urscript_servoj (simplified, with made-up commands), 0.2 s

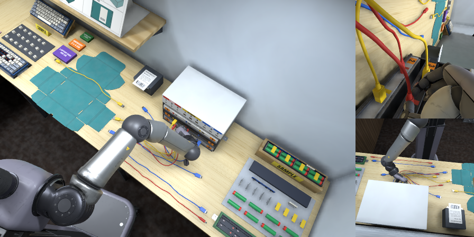R joints 98 10 -39 81 -60 75 -19, 550 -349 74, 68 -18 -71, 25 97 -1, 2, tips 14 27 91, 16 45 93, 6 37 53, -8 36 47. Torso joints 834. Base. Camera 81 -431 1130, 44 12 -89, 36 -93 5
servoj([1.7137, 0.1738, -0.6752, 1.4181, -1.0432, 1.3067, -0.3355])
rq_move(249)
set_thumb([0.014, 0.027, 0.091])
set_index([0.016, 0.045, 0.093])
set_middle([0.006, 0.037, 0.053])
set_ring([-0.008, 0.036, 0.047])
set_torso([0.834])
set_base([0.000, 0.000, 0.0000])

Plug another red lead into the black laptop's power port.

servoj([1.7125, 0.1724, -0.6726, 1.4076, -1.0385, 1.2953, -0.3233])
rq_move(254)
set_thumb([0.018, 0.054, 0.071])
set_index([0.022, 0.021, 0.069])
set_base([0.000, 0.000, 0.0001])
